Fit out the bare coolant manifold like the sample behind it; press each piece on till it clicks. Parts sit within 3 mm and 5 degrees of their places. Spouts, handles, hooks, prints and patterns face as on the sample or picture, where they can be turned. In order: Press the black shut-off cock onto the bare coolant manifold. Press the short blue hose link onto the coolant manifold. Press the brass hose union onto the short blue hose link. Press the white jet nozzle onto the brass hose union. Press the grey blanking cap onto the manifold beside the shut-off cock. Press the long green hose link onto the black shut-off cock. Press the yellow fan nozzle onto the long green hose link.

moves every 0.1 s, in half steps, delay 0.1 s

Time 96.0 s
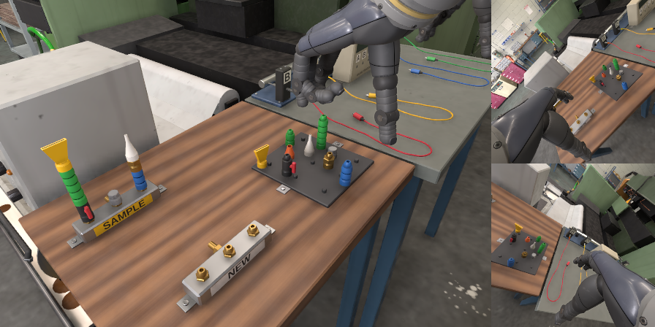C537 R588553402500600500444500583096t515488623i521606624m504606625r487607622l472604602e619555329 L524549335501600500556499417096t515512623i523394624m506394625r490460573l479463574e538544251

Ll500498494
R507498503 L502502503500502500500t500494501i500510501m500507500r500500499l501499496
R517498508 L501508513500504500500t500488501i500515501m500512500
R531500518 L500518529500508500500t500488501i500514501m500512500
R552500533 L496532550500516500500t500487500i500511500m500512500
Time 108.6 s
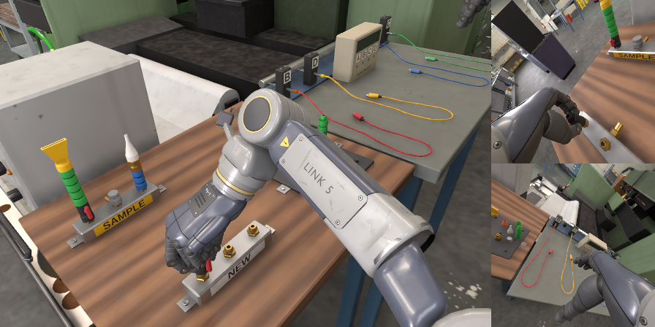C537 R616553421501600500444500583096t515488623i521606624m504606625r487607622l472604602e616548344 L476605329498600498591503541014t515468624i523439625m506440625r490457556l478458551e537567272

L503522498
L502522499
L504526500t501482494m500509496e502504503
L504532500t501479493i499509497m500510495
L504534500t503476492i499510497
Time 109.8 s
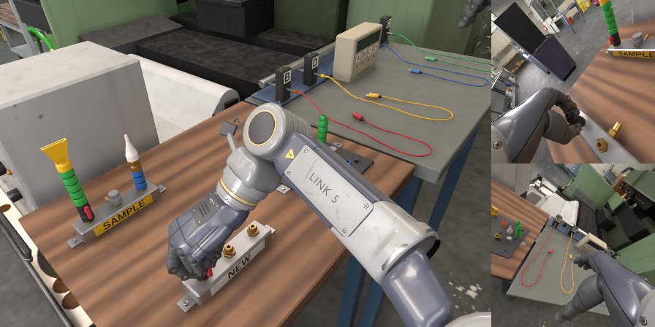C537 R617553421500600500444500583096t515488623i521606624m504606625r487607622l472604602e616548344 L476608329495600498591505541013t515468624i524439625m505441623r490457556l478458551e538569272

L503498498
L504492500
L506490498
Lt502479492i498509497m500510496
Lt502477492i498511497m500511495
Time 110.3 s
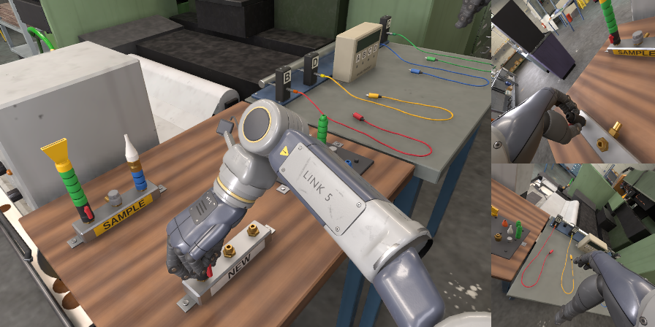C537 R615553421501600500444500583096t515488623i521606624m504606625r487607622l472604602e616548344 L476607329498600498591503541013t515468624i524439625m505441625r490457556l478458551e538569272

Lt502476491i498512496m500512494
L503492498500500500500t502482494i499509497m500509496
L503494498t500494498i499503499m500503499
L503496498t500501500i500499500m500499500
L504498500t500502500i500498500m500498500
L504496500t500503500i500497500m500497500
L503490501t500504500i500496500m499496500
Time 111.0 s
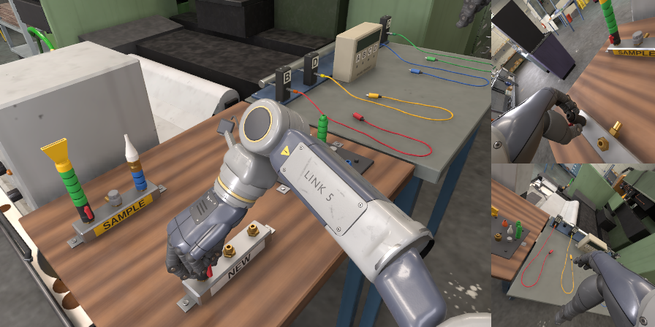C537 R616553421500600500444500583096t515488623i521606624m504606625r487607622l472604602e616548344 L476607329498600498591503541018t515470624i524436626m506438626r490457556l478458551e538569272

L503482501t500510500i500489500m500488500r500502504l500502504
L503468501i500492500m500490500r500501503l500501503e491482501
L507452503500502500500r500502507l501502506e487474501
L521444515500508500500r500500504l500500503
L540446529500516500500r500500504l500500503
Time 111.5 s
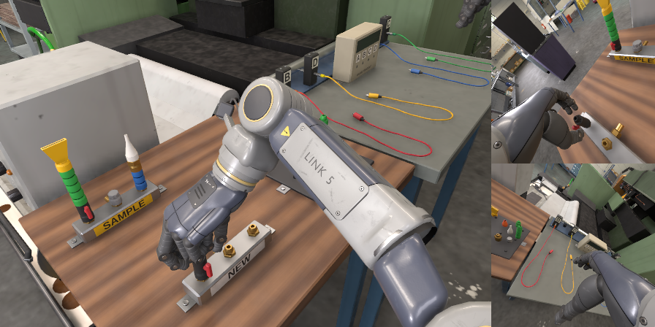C537 R616553421501600500444500583096t515488623i521606624m504606625r487607622l472604602e616548344 L476599330498600498592503540038t515480624i524426626m506427626r490459561l478460556e536565272

L558456546500526500500r500500502l500500502
L571468559500532500500r500500502e494492513
L577482565499534498500e495496518
L578490566501534497500r500500502l501500501e495502522
L581498567501536497500r500501501e497506525
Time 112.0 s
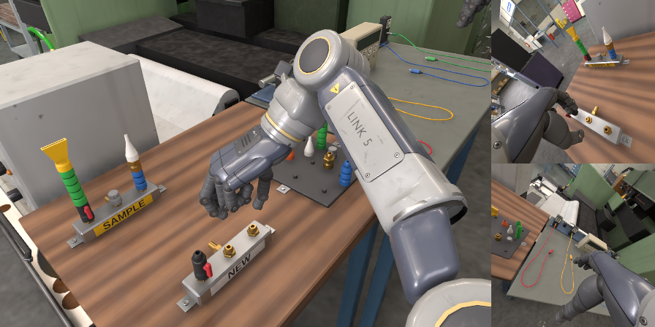C537 R616553421501600500444500583096t515488623i521606624m504606625r487607622l472604602e616548344 L493590344498600498599503515039t515480624i524426625m506427626r490459564l478460558e535563274

L580500565502536499500r500501501e498506527
L578504566502536499500r500501501l500501501e499506532
L578508566499536498500e499506536
L580510565499536498500e499504539
L580512565502534499500e502506539
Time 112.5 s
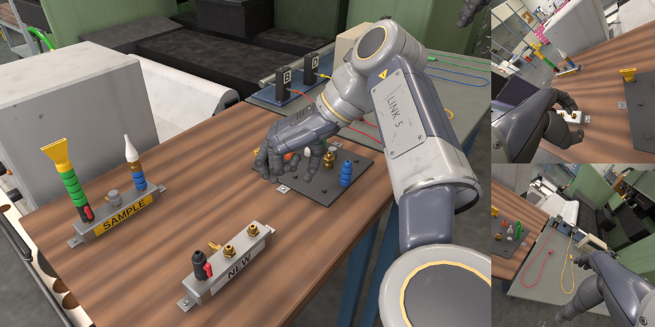C537 R616553421501600500444500583096t515488623i521606624m504606625r487607622l472604602e616548343 L515591362498600499598501481039t515480624i524426625m506427626r490460566l478461560e534564282

L577514565502534499500e503508541
L577516565502534499500e504506543
L577518565501534497500e505506544
L575520561501534497500e506506543
L564522552502528499500e508506538
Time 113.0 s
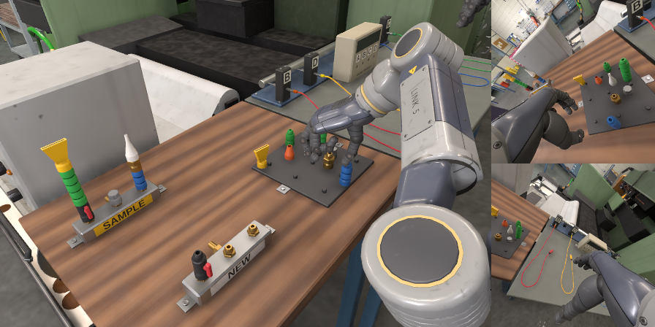C537 R616553421501600500444500583096t515488623i521606624m504606625r487607622l472604602e616548343 L535596380500600499587500450039t515480624i524426625m506427626r490460566l478461560e535566293

L550520541502522499500
L534516528500516500500
L520512513500508500500
L510506505
hold
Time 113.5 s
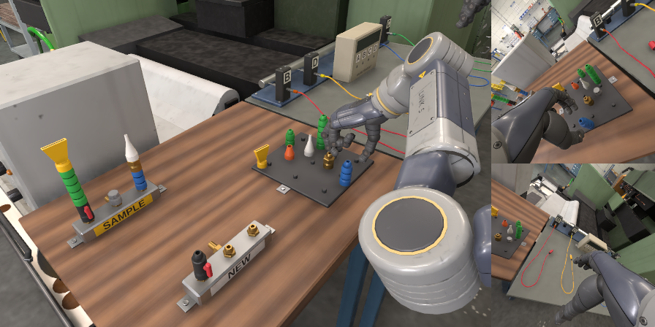C537 R616553421501600500444500583096t515488623i521606624m504606625r487607622l472604602e616548343 L545601388500600500578500437039t515480624i524426625m506427626r490460566l478461560e537567300

hold
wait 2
L502518499t500496500i500505500m501505500
L502540499501502502500t500495500
L503550501i500505500m500505500
L501546502500500500500t500496500i500506500m500506500e507516493
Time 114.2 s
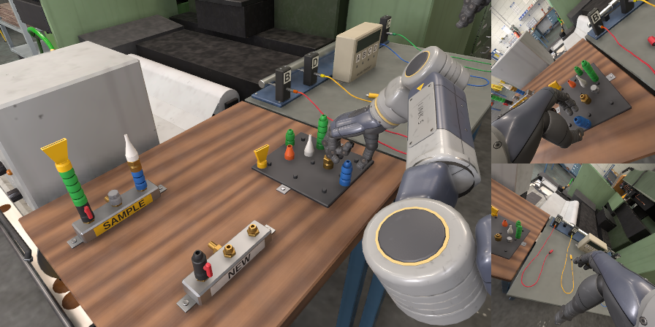C537 R616553421501600500444500583096t515488623i521606624m504606625r487607622l472604602e616548343 L545607389500600500578500437031t515477624i524431626m507431626r490460566l478461560e538570299

L502534499t500496500i500505500m500506500
L502520499t500496500i500506500m500506500
L503508501t500496500i500506500m500506500
Lt500496500i500506500m500506500
Lt500496500i500506500m500506500
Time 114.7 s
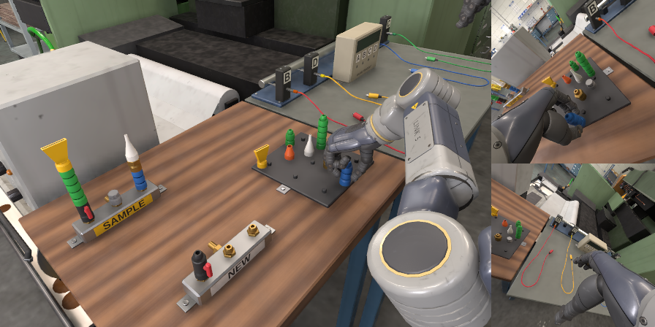C537 R616553421501600500444500583096t515488623i521606624m504606625r487607622l472604602e616548343 L545614389500600500578500437018t515472624i524439626m506439626r490460566l478461560e539573298

Lt500499499i500502499m500502499
Lt501489497i499505498m499505497r500500499l500499499
L503498498t502479493i498508496m499508495r500500497l501500497
L503490498t502473490i497511495m499511494
L502482499i498512496r500500497l501499497
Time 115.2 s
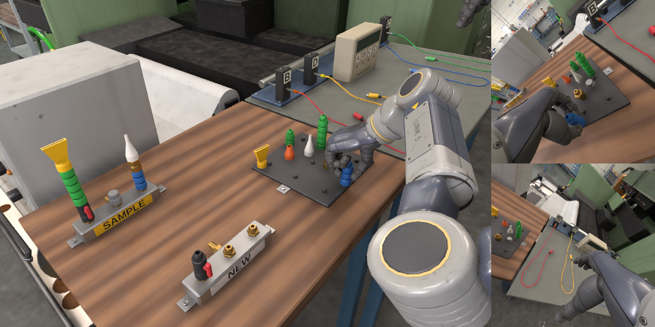C537 R616553421501600500444500583096t515488623i521606624m504606625r487607622l472604602e616548343 L545614389500600500578500437014t516470624i524441625m506442625r490460564l479461558e539573298

L494476494t502475491m500512494r500500497l501499497
L487472487i498513496r500500497
L471472473i497513495r500500497l500500498
L455474463e488486455
L440474451r500499497l500500498e488484441
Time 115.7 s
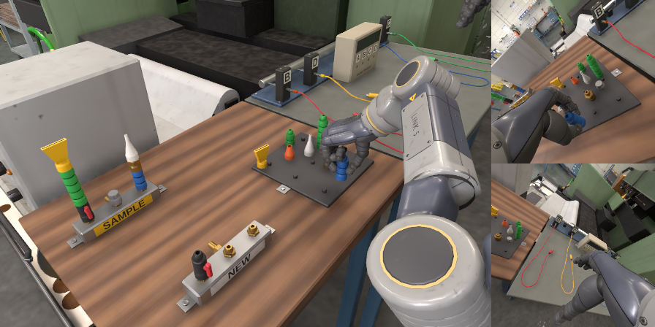C537 R616553421501600500444500583096t515488623i521606624m504606625r487607622l472604602e616548343 L540607385500600500578500437013t515470624i524442625m507441625r490460560l479460554e538571295

L431474444e491486434
L426476441e496486431
L424478437r500499498l500499499e501486431
L424480437e506488435
L422482438e507488441
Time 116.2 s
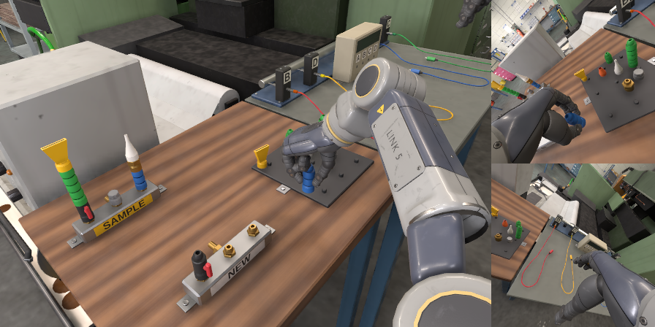C537 R616553421501600500444500583096t515488623i521606624m504606625r487607622l472604602e616548343 L520601369500600500578500437013t515470624i524442625m507441625r490459557l479460552e536567277

L422484438t503475491r499499499l500499499e509488447
L426486441e509490454
L435490447e508492461
L449496457e508494471
L467502471e506498484
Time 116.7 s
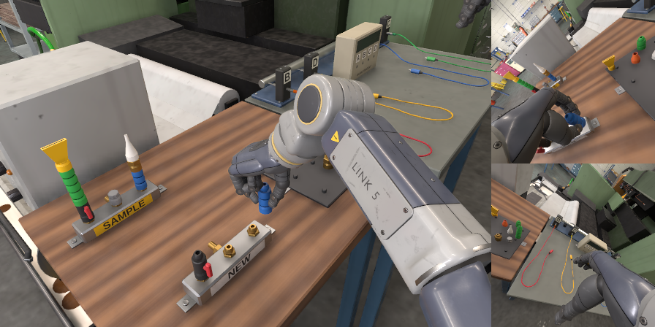C537 R616553421501600500444500583096t515488623i521606624m504606625r487607622l472604602e616548344 L499598354500600500578500437013t515470624i524442625m507441625r490458556l478458551e538564263

L483506485e505502492
L496504493
L501500497
L502498499501500502500
hold
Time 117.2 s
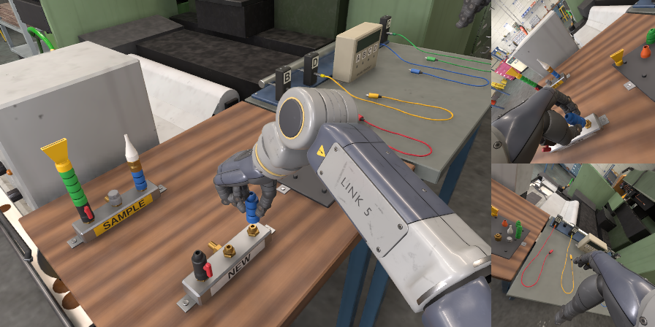C537 R616553421501600500444500583096t515488623i521606624m504606625r487607622l472604602e616548344 L495599351500600500578500437013t515470624i524442625m507441625r490458556l478458551e539564260

hold
L503508501
L504518502501500502500
L503520501504500502500
L502518499
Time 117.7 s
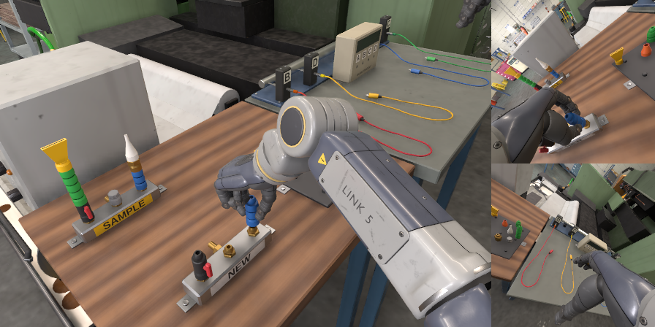C537 R616553421501600500444500583096t515488623i521606624m504606625r487607622l472604602e616548344 L495602351499600501578501437013t515470624i524442625m507441625r490458556l478458551e540566260

L502520499
L502522499
L503522501
L503522501
L503524498e503506501
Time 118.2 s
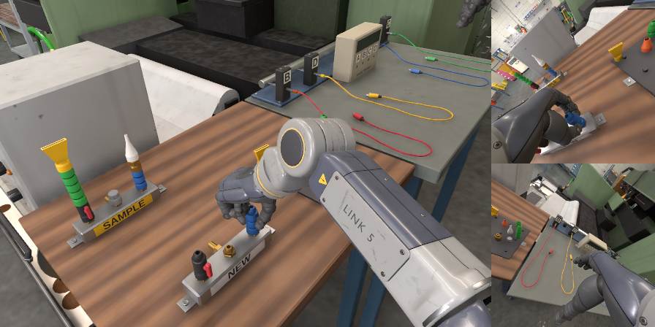C537 R616553421500600500444500583096t515488623i521606624m504606625r487607622l472604602e616548344 L495607351499600502578503437013t515470624i524442625m507442625r490458556l478458551e542569260

L503532498
L502534499
L502536499
hold
L503536498
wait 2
